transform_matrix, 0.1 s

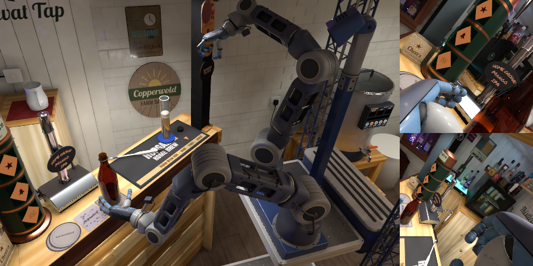R 389 -346 480, 25 14 -96, 95 -21 21, 17, tips 14 18 91, 14 59 92, 5 37 62, -9 34 55. L 787 -118 104, 11 -99 2, -99 -11 0, 81, tips 13 11 103, 18 -89 104, 3 -90 105, -11 -90 102. Camera 720 682 949, -23 -77 -60, -96 27 2
right matrix: 0.169 0.955 0.246 0.389 0.967 -0.208 0.143 -0.346 0.188 0.213 -0.959 0.480; gripper: 0.017; thumb: 0.014 0.018 0.091; index: 0.014 0.059 0.092; middle: 0.005 0.037 0.062; ring: -0.009 0.034 0.055
left matrix: 0.002 -0.994 0.113 0.787 0.019 -0.113 -0.993 -0.118 1.000 0.004 0.019 0.104; gripper: 0.081; thumb: 0.013 0.011 0.103; index: 0.018 -0.089 0.104; middle: 0.003 -0.090 0.105; ring: -0.011 -0.090 0.102

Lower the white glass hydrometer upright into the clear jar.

right matrix: 0.249 0.907 0.338 0.423 0.924 -0.328 0.198 -0.353 0.291 0.263 -0.920 0.458; thumb: 0.014 0.017 0.091; index: 0.015 0.057 0.092; middle: 0.006 0.036 0.062
left matrix: 0.005 -1.000 -0.001 0.763 0.018 0.001 -1.000 -0.076 1.000 0.005 0.018 0.118
